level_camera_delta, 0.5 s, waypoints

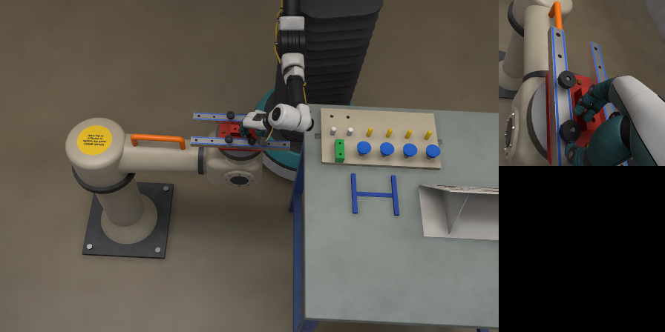R 47 1597 970, 0 100 0, -84 0 54, 37, tips 14 21 124, 24 72 125, 6 72 125, -10 41 62, -22 40 56. Base. Camera 2524, 2 88 47, 100 -2 0

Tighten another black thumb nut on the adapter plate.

R488484516500411501501t500500500i500500500m500500500r500500503l501500503 B500500500
